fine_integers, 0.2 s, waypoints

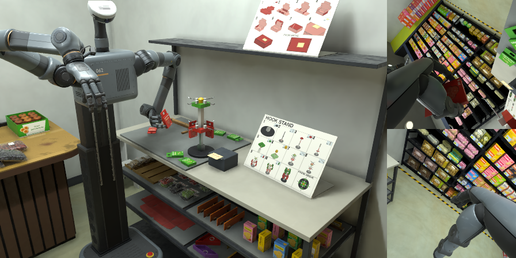R 524 -303 520, 0 0 -100, 100 0 0, 96, tips 17 -13 122, 29 106 123, 6 107 125, -18 107 121. L 141 294 211, 93 38 5, -38 92 10, 33, tips 18 -13 124, 26 -79 125, 6 -45 64, -14 -42 57. Base. Camera 1494 -754 806, -69 64 -35, 68 73 -1
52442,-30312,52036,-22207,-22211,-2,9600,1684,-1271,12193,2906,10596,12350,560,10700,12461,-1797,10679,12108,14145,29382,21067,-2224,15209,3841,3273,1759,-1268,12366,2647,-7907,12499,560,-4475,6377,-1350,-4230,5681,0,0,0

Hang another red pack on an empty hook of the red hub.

52461,-30334,52021,-22210,-22213,-4,9600,1682,-1267,12195,2905,10593,12351,560,10697,12462,-1797,10676,12109,15479,28135,20633,-5560,15309,4645,1771,1921,-2295,12270,2549,-6821,12377,560,-4477,6368,-1327,-4155,5721,11,0,-1
